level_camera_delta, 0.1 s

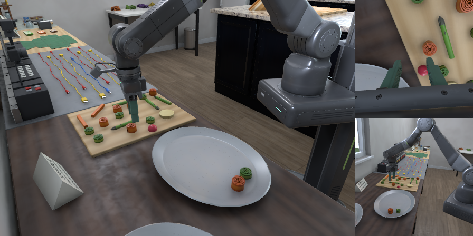R -142 369 692, 1 100 0, -32 0 95, 44. Camera 461, -1 49 87, 100 2 0

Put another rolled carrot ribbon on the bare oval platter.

R454501529500500501500
